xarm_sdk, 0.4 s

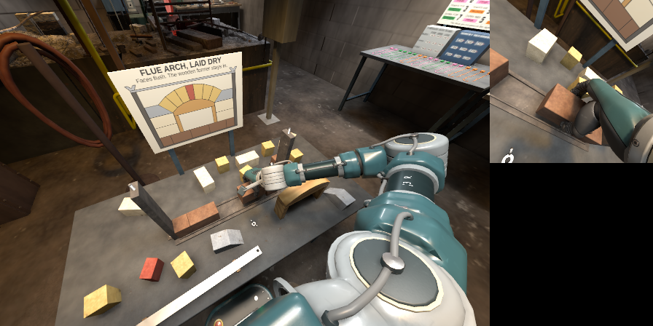R 443 -249 87, 0 0 -100, 100 -2 0, 51, tips 15 14 125, 23 79 125, 6 80 125, -10 42 56, -22 42 51. Base. Camera 122 -43 684, 58 -32 -75, -48 -88 0
arm.set_servo_cartesian([442.7, -249.2, 87.3, -179.9, 0.1, 88.7])
arm.set_gripper_position(448)
arm.move_thumb(15.0, 13.9, 124.6)
arm.move_index(23.4, 79.4, 125.4)
arm.move_middle(6.4, 79.5, 125.1)
arm.move_ring(-10.4, 42.4, 55.9)
arm.move_little(-21.9, 41.7, 50.7)
base.move(0.0, 0.0, 0.0)

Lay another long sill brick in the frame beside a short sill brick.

arm.set_servo_cartesian([442.8, -249.6, 84.5, -180.0, 0.2, 88.7])
arm.set_gripper_position(319)
arm.move_thumb(18.2, 54.3, 112.2)
arm.move_index(21.6, 58.3, 121.4)
arm.move_middle(6.1, 58.4, 119.0)
arm.move_ring(-10.6, 42.6, 55.7)
arm.move_little(-21.4, 41.7, 50.6)
base.move(0.2, 0.0, 0.0)
